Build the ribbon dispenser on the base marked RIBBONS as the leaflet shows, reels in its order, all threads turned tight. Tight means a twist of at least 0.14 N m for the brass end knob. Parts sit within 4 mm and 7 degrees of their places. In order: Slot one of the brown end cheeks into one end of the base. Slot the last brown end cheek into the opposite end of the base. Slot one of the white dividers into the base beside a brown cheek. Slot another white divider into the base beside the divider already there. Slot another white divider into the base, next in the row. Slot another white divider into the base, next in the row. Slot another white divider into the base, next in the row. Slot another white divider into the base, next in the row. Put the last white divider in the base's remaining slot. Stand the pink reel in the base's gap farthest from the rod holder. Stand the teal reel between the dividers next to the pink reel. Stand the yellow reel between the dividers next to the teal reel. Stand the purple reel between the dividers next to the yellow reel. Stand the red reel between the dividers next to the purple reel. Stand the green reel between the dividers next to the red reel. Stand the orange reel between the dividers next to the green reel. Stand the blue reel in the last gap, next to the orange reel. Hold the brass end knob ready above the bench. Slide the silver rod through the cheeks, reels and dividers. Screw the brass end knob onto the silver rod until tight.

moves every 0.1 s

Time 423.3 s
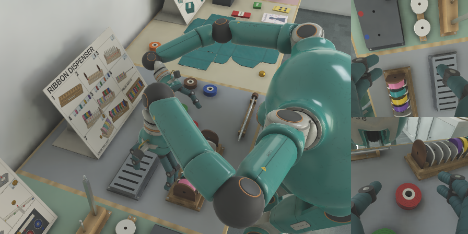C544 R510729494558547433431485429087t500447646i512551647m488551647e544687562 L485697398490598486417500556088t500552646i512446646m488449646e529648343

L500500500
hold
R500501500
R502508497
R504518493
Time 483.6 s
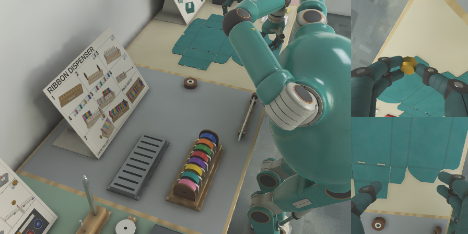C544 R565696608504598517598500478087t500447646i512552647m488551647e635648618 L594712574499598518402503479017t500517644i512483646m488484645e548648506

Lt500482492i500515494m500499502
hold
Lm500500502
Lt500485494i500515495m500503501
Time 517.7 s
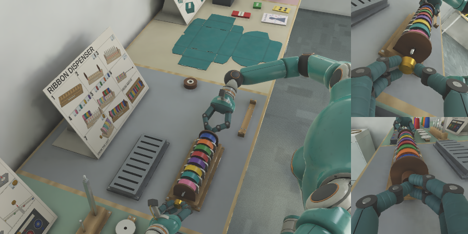C544 R531735473461529413409500540000t500493641i512510644m488509644e627710539 L501733397533544584588454489016t500515644i512480647m488482647e528676299

Rt500488506i500507504m500507504
Rt500495503i500503503m500503502
hold
Ri500501501
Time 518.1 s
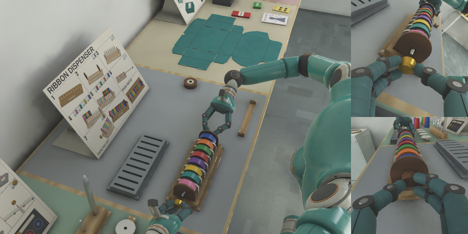C544 R531735473461529413409500540011t500485645i512514647m488513647e627710539 L501733397533544584588454489016t500515644i512480647m488482647e528676299

hold
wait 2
Rt500492500i500507500m500508500
Rt500484500i500516500m500517500
Rt500484500m500516500
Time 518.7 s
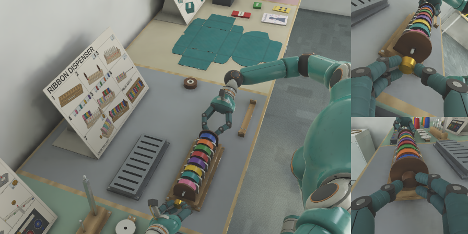C544 R531735473461529413409500540025t500478646i512520647m488520647e627710539 L501733397533544584588454489016t500515644i512480647m488482647e528676299

hold
hold
hold
hold
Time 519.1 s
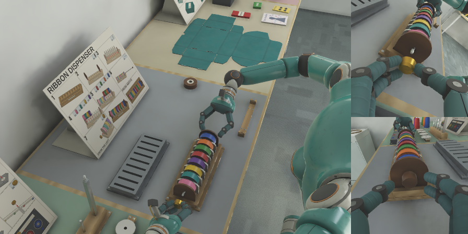C544 R531735473461529413409500540045t500468646i512530647m488531647e627710539 L501733397533544584588454489016t500515644i512480647m488482647e528676299

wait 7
R502500504
R504500510
R506501515
R505502516
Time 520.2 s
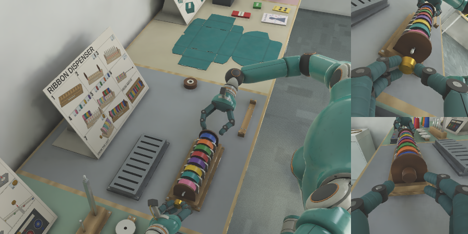C544 R532735477461529413409500541046t500468646i512530647m488531647e629710540 L501733397533544584588454489016t500515644i512480647m488482647e528676299

R504502512
hold
hold
hold
hold
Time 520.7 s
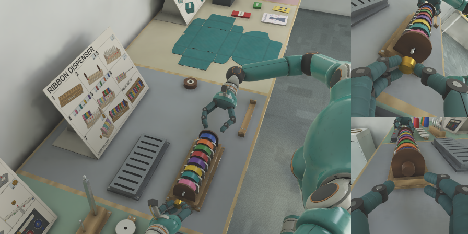C544 R533736480461529413409500541046t500468646i512530647m488531647e631710540 L501733397533544584588454489016t500515644i512480647m488482647e528676299

R498500494t500505500i500495500m500495500
R495500487
R494499484t500505500m500495500
R494500485t500508498i500493498m500494498
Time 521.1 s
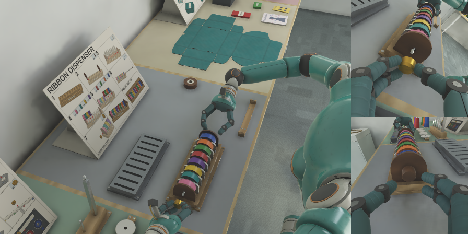C544 R532735476461529413409500540037t500472646i512526647m488526647e629711539 L501733397533544584588454489016t500515644i512480647m488482647e528676299

R495500485t500502500i500499500m500499500
R495500487
R497500492
Ri500501500
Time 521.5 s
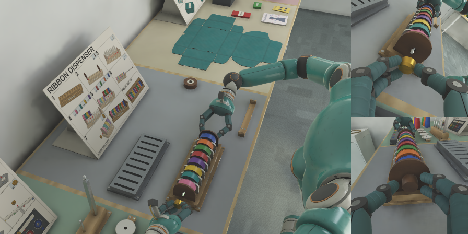C544 R530735470461529412408500540033t500475646i512524647m488525647e626712539 L501733397533544584588454489016t500515644i512480647m488482647e528676299

Rt500499500
hold
Rt500505500i500495500m500495500
Rt500509500i500492500m500492500
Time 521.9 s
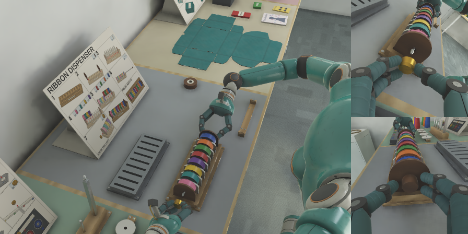C544 R530735470461529412409500540032t500475646i512524647m488524647e626712539 L501733397533544584588454489016t500515644i512480647m488482647e528676299

R501500500t500508497i500493498m500493498
Rt500503500i500497500m500497500
Ri500497500m500499500
Rt500512496i500491497m500490497
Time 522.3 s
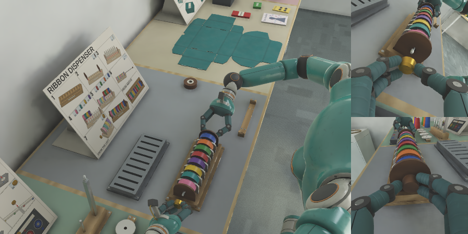C544 R530735470461529413409500540021t500481645i512518647m488519647e626712539 L501733397533544584588454489016t500515644i512480647m488482647e528676299

Rt500524489i500482493m500481493
Rm500482493
Rt500520491i500485494m500484494
hold
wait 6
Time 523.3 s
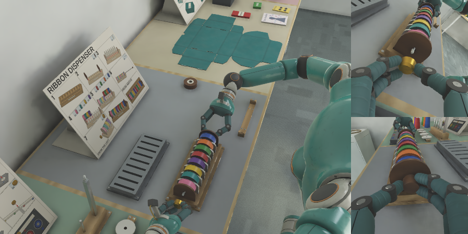C544 R530735470461529413409500540016t500484644i512516646m488517646e626712539 L501733397533544584588454489016t500515644i512480647m488482647e528676299

R500500500505500511500
R500501499510500524500e513507497
R501501498514500535500
R501502499517500541500t500521490i500484494m500482493
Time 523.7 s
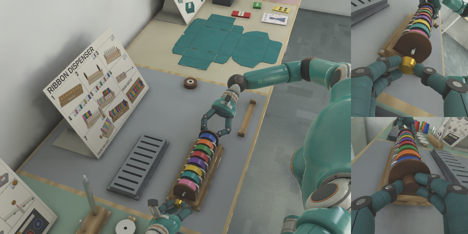C544 R530735470453526416414466538016t500484644i512516646m488517646e631716537 L501733397533544584588454489016t500515644i512480647m488482647e528676299

R501502500517501540500t500524488i500481492m500480492
R501502501514501535500t500527486i500479491m500478490
R501501501508500521500t500528485i500478491m500477490
R500501500503500507500
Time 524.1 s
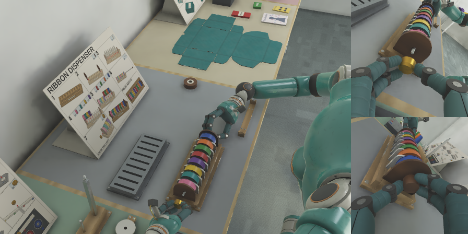C544 R530736470441516421441424528015t500484644i512515646m488517646e639727529 L501733397533544584588454489016t500515644i512480647m488482647e528676299

Rt500525487i500480492m500479491e499497503
Rt500520491i500485494m500483493
Rt500519491
hold
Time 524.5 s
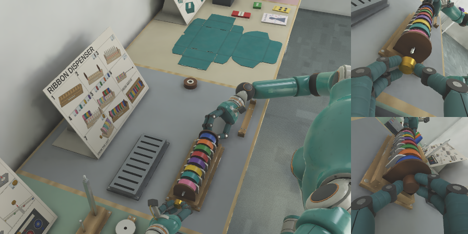C544 R530736470441516421442423527015t500484644i512516646m488517646e639727529 L501733397533544584588454489016t500515644i512480647m488482647e528676298

hold
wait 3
L500500502
L501500504499500501500
L503500508e499505501
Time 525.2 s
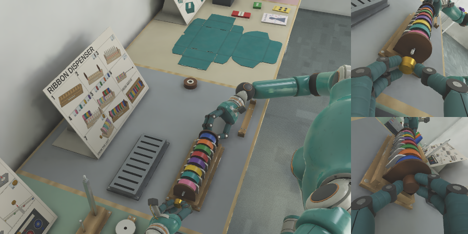C544 R530736470441516421442423527015t500484644i512516646m488517646e639727529 L501733398533544583588454490016t500515644i512480647m488482647e528676299

L504500510e500508500
L504500509e499506501
Rt500522489i500483493m500481492 L502500507e499506502
Rt500519491i500485494m500483493 L502500506e499507502
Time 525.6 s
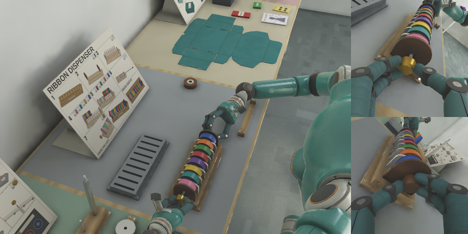C544 R530736470441516421442423527015t500484644i512516646m488517646e639726529 L503733402533545583588454490016t500515644i512480647m488482647e527679299

L502500504e500504500
L502501503e500504500
Rt500522489i500482493m500481492 L501499503e500503500
Rt500525487i500480492m500479491 L501499503e500506501
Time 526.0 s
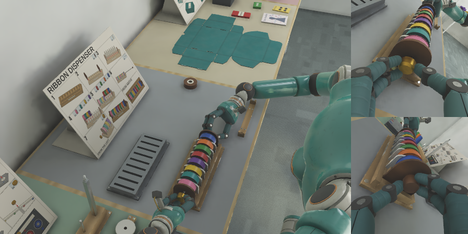C544 R530736470441516421442423527015t500484644i512516646m488517646e639727530 L503733403533545583588455490016t500515644i512480647m488482647e527680299

Rt500520491i500484494m500483493 L501500503e501507500
Rt500519491i500485494 Le500502500
hold
Rt500521490i500484494m500482493
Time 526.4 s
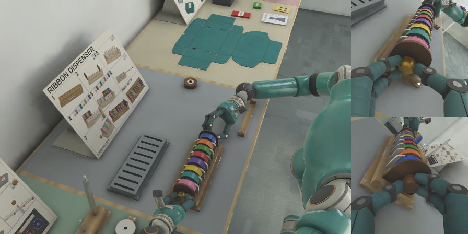C544 R530736470441516421442423528015t500484644i512516646m488517646e639727530 L504733404533545583588454490016t500515644i512480647m488482647e527682299

Rt500524488i500481492m500480491
Rt500519491i500485494m500483493
L501500501
L501500502501500499500e501507500
L501501503502500500500e502508499
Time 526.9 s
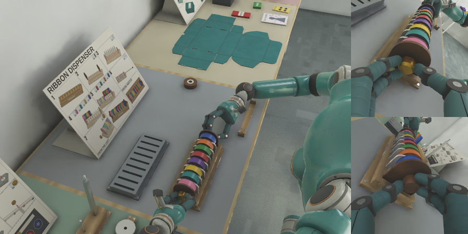C544 R530736470441516421442423527015t500484644i512516646m488517646e639727530 L504733405533544583588454489016t500515644i512480647m488482647e528683299

R500501500499500498500 L501501502502500502500e503507498
R500500500496500490500t500521491i500484494m500482493 L502500501503500508500e507506494
R499499499492500480500t500524488i500482492m500480491 L502501501505500514500e511509491
R499499499488500470500t500526486i500479491m500477490 L502501501508500521500m500503500e516513487
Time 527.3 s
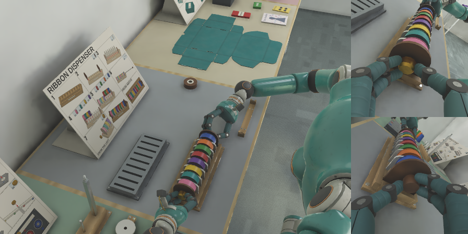C544 R530736470444520420431435532015t500484644i512516646m488517646e637723532 L504733405528544586593465488016t500515644i512480647m488482647e530686297

R499499499485500463500t500523488i500482492m500480491 L502501501511500525500m500504500e520520486
R499499499484500459500t500526486i500480491m500478490 L502502500512500527500m500506500
R498499499483499459500t500527486i500478491m500476490 L502502501511500527500m500509498
R498499500483499459500 L502502501511500527500m500512497
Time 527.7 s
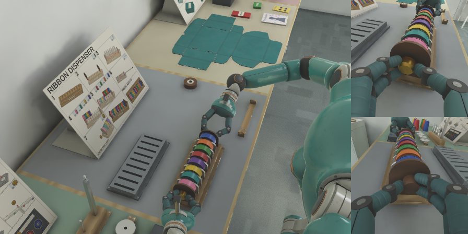C544 R530736470458529414409490541015t500484644i512516645m488517646e627712539 L505734405512537592599504485017t500515644i512480647m488481648e539693291

R498499500483500459500 L501502501511500527500m500514495
R497499499484500459500 L501503501511500528500
R497500499484500460500e475493499 L501502501511501527500
R498500499485500464500 L500502501511501524500
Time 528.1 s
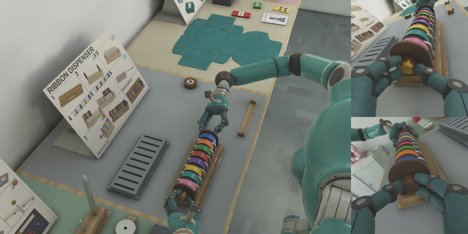C544 R529735471474528408419546537015t500484644i512515646m488517646e617709539 L505734405500526596591540489016t500515644i512481647m488482647e550707289

R498500499487500470500e484507494 L500502502509500521500
R499500499492499481500 L500502501505500513500
hold
hold
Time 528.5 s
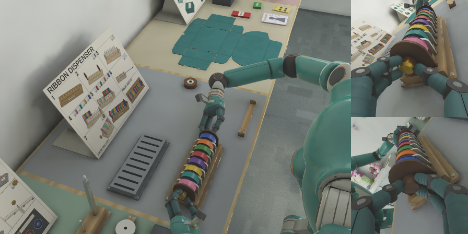C544 R529735470483522404442577527015t500484644i512515646m488517646e613710538 L504735405496516599578562493016t500515644i512481647m488483647e556717291

Rt500524488i500481492m500479491
Rt500527485i500479490m500477489
L500500500
Ri500479491 L499500498
Rt500525487i500481492m500478490
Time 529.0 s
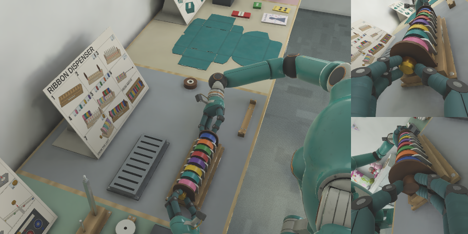C544 R529735470483522404442576527015t500484644i512515645m488517646e613710538 L504735404496516599578562493016t500515644i512481647m488483647e556717291

Rt500519491i500485494m500483493 L499500499
Rt500519492i500486495 L499500499
hold
hold
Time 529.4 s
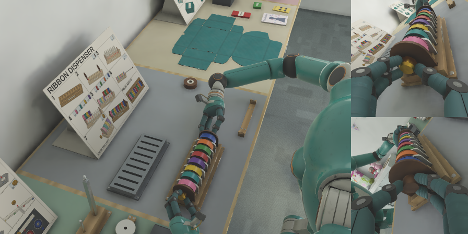C544 R529735470483522404441576527015t500483645i512515646m488517646e613710538 L504735404496516599578562493016t500516644i512481647m488483647e556717291

Lt500489495i500512496m500509497
Lt500496499i500504499m500503499
L499500500500503500500t500501500i500499500m500499500
L498500500499506499500t500502500i500498500m500498500
L498500501498508499500t500502500i500496500m500496500
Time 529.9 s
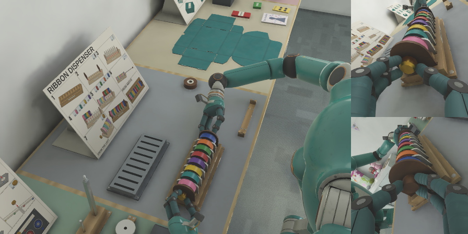C544 R529735470483522404441576527015t500483645i512515646m488517646e613710537 L504735404500516599578562490021t500518645i512480647m488482647e555717292

R500500501501500502500 L498499502498508498500t500503500i500496500m500495500
R500500500505500512500 L498498502495508491500t500506500i500495500m500493500
R501500499509500523500 L498498501492507482500t500508500i500497499m500495499
R502500499514501534500 L498498501489505472500t500505500
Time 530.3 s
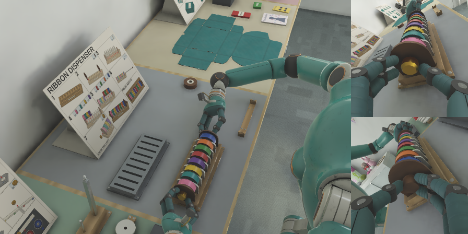C544 R529735470479525405429563532015t500483645i512515646m488517646e615711538 L503734405514522596584549476032t500524645i512475647m488476647e546712294

R503500499518501543500t500521490i500485494 L499498501486503465500m500499500
R503501499519500547500t500524488i500483493m500480491 L498498500485502463500e473475509
R502502499519500547500t500526486i500480492m500478490 L498499500485500463500
R501502499519500546500t500527485i500479491m500477489 L498499501485500463500e482495514
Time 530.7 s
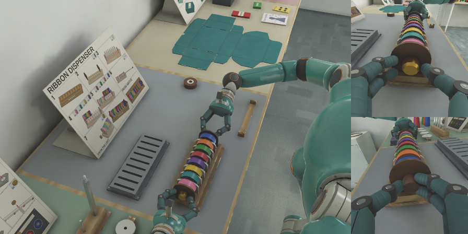C544 R530735470460529413409495541015t500484645i512515646m488517646e627715537 L503734405531529590595494469035t500527645i512475646m488474647e535703298

R502502499519500546500 L498500501485500463500
R501503500517500542500t500527485e524525483 L498501501486500466500
R501503500515500535500 L499500501488500472500e491506514
R500502500509500521500 L499500501493500484500
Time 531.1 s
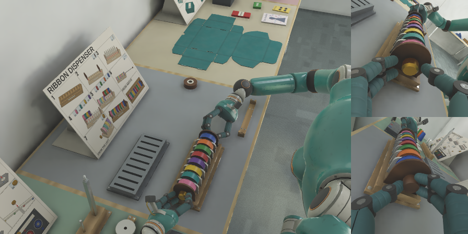C544 R530736470444520420431435532015t500484644i512515646m488517646e637725531 L503733405546528584579444475035t500527645i512475646m488474647e529704305

R500501500t500525487i500481492m500478490 L500500500497500494500
hold
Rt500527486i500479491m500476489
Rt500526487i500480492m500477490 Lt500497501i500503501m500505500
